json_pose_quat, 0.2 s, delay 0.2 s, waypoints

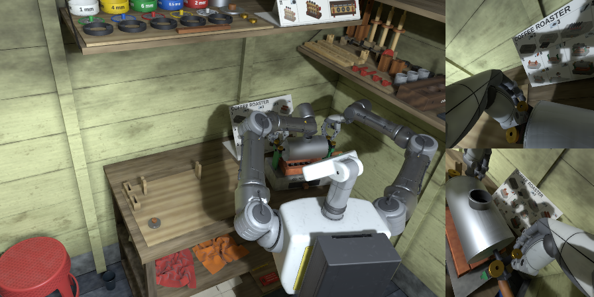R 773 -314 229, -1 0 -100, 78 63 -1, 19, tips 16 33 134, 25 68 135, 6 67 135, -11 44 68. L 740 -30 228, 0 1 -100, -63 -78 -1, 20, tips 15 -30 134, 25 -67 135, 7 -67 135, -11 -44 68. Base. Camera -679 480 1202, 81 -14 -58, -12 -99 7
{"right": {"position": [0.773, -0.314, 0.229], "rotation": [0.003, -0.432, -0.902, 0.002], "gripper": 0.019, "thumb": [0.016, 0.033, 0.134], "index": [0.025, 0.068, 0.135], "middle": [0.006, 0.067, 0.135], "ring": [-0.011, 0.044, 0.068]}, "left": {"position": [0.740, -0.030, 0.228], "rotation": [0.004, -0.942, 0.335, 0.002], "gripper": 0.020, "thumb": [0.015, -0.030, 0.134], "index": [0.025, -0.067, 0.135], "middle": [0.007, -0.067, 0.135], "ring": [-0.011, -0.044, 0.068]}, "base": [0.000, 0.000, 0.000]}

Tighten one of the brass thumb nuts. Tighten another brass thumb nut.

{"right": {"position": [0.772, -0.312, 0.230], "rotation": [0.001, -0.744, -0.668, 0.001], "gripper": 0.004, "thumb": [0.017, 0.047, 0.130], "index": [0.024, 0.060, 0.133], "middle": [0.006, 0.063, 0.134], "ring": [-0.011, 0.045, 0.063]}, "left": {"position": [0.738, -0.029, 0.229], "rotation": [0.000, -0.741, 0.672, -0.001], "gripper": 0.004, "thumb": [0.016, -0.043, 0.131], "index": [0.025, -0.060, 0.133], "middle": [0.006, -0.060, 0.133], "ring": [-0.011, -0.044, 0.064]}, "base": [0.000, 0.000, -0.001]}
